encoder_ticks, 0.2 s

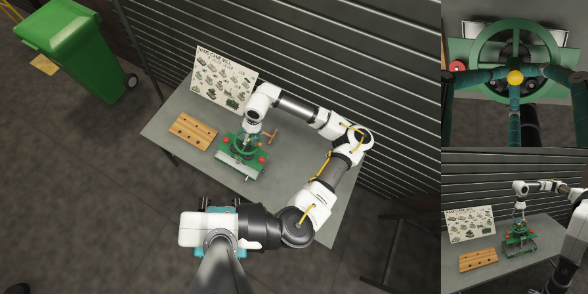R joints 84 46 -82 112 -93 95 30, 426 -128 247, -1 -1 -100, -81 -58 1, 15, tips 0 -14 199, 13 7 199, -11 7 199. Torso joints 469. Base. Camera 35 -7 1148, 36 1 -93, 3 -100 0
3005,2574,1112,3324,995,3133,2389,15,0,-14,199,13,7,199,-11,7,199,469,0,0,2048

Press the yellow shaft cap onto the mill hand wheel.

2996,2574,1108,3322,984,3125,2387,0,1,1,194,-14,-7,187,13,-4,188,469,0,0,2048
